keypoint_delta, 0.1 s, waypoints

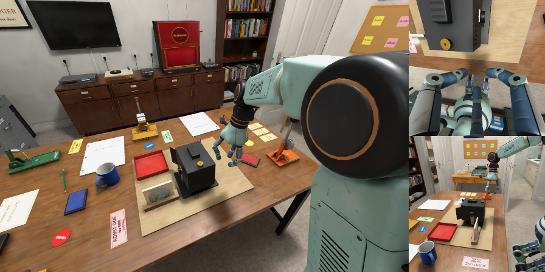R 84 434 435, -19 98 -6, 98 18 -8, 39, tips 0 -28 147, 24 14 146, -24 14 146. Base. Camera 1431, 0 60 80, 100 0 0

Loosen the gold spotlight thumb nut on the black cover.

R438508518521510518527498490t500500500i500501500m500501500 B500500500
